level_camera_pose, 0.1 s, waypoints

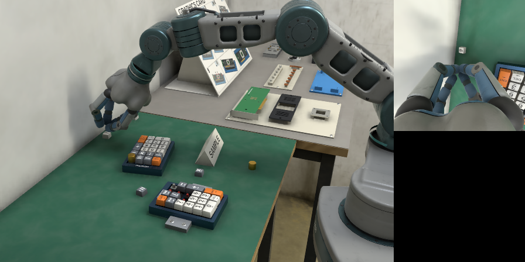R -208 464 938, -51 84 19, 41 43 -80, 1, tips 0 -10 158, 11 0 159, 0 10 158, -22 0 156. Base. Camera 530, 1 46 89, 100 -1 0
R448616485449584519541543420001t500500500i500500500m500500500r500500500 B500500500

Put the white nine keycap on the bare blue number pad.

R444619490436573525523549416000t500504499i494500499m500496499r502500501
